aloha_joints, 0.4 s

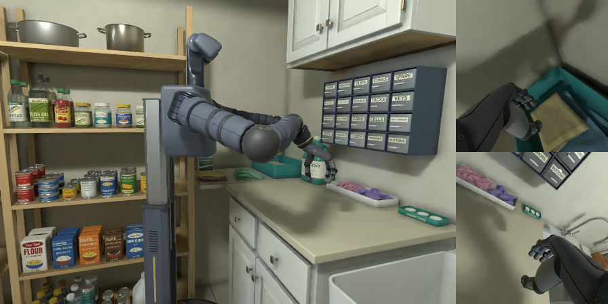R joints 69 43 -73 118 43 -84 67, 527 -129 1068, 0 0 -100, 100 7 0, 43, tips 15 18 124, 21 76 125, 4 76 125, -13 76 122, -28 78 109. L joints 78 78 -84 59 53 -82 95, 435 772 1065, 5 2 -100, 31 -95 0, 31, tips 15 -24 124, 21 -70 126, 4 -70 125, -13 -70 122, -28 -72 109. Torso joints 807. Base. Camera 288 -1078 1286, -9 99 -13, 100 10 1
[1.366, 1.358, -1.471, 1.026, 0.929, -1.426, 1.655, 0.33, 0.015, -0.024, 0.124, 0.021, -0.070, 0.126, 0.004, -0.070, 0.125, -0.013, -0.070, 0.122, -0.028, -0.072, 0.109, 1.197, 0.750, -1.277, 2.058, 0.752, -1.470, 1.168, 0.45, 0.015, 0.018, 0.124, 0.021, 0.076, 0.125, 0.004, 0.076, 0.125, -0.013, 0.076, 0.122, -0.028, 0.078, 0.109, 0.807, 0.000, 0.000, 0.000]

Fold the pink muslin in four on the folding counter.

[1.393, 1.416, -1.436, 1.268, 0.911, -1.556, 1.675, 0.32, 0.015, -0.024, 0.124, 0.021, -0.070, 0.126, 0.004, -0.071, 0.125, -0.013, -0.070, 0.122, -0.028, -0.072, 0.109, 1.197, 0.749, -1.277, 2.057, 0.751, -1.470, 1.168, 0.45, 0.015, 0.018, 0.124, 0.021, 0.076, 0.125, 0.004, 0.076, 0.125, -0.013, 0.076, 0.122, -0.028, 0.078, 0.109, 0.807, 0.000, 0.000, 0.000]
